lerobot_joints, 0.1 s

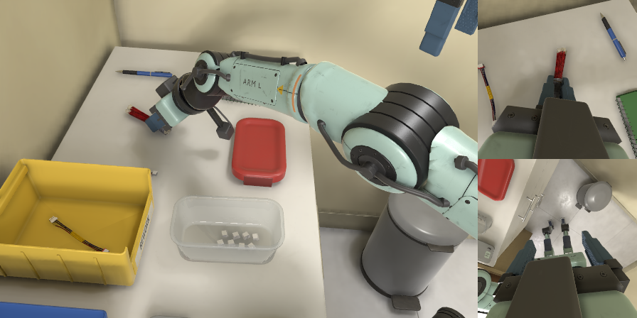R joints -44 16 -16 86 -18 81 31, 342 -61 258, 0 0 -100, 0 -100 0, 94. L joints -1 64 -6 39 -37 31 32, 693 244 21, 64 17 -75, 25 -97 0, 17. Torso joints 283. Camera 144 543 532, 51 -49 -71, -66 -75 4
{"right_j1.pos": -44.2, "right_j2.pos": 15.8, "right_j3.pos": -15.8, "right_j4.pos": 86.4, "right_j5.pos": -17.5, "right_j6.pos": 81.0, "right_j7.pos": 30.6, "right_grip.pos": 100, "left_j1.pos": -1.5, "left_j2.pos": 63.9, "left_j3.pos": -6.2, "left_j4.pos": 38.7, "left_j5.pos": -37.4, "left_j6.pos": 30.6, "left_j7.pos": 32.0, "left_grip.pos": 18, "t1.pos": 283.1}

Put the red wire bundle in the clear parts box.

{"right_j1.pos": -44.2, "right_j2.pos": 15.8, "right_j3.pos": -15.8, "right_j4.pos": 86.4, "right_j5.pos": -17.5, "right_j6.pos": 81.0, "right_j7.pos": 30.6, "right_grip.pos": 100, "left_j1.pos": -1.5, "left_j2.pos": 63.9, "left_j3.pos": -6.2, "left_j4.pos": 38.6, "left_j5.pos": -37.4, "left_j6.pos": 30.7, "left_j7.pos": 32.0, "left_grip.pos": 12, "t1.pos": 283.1}
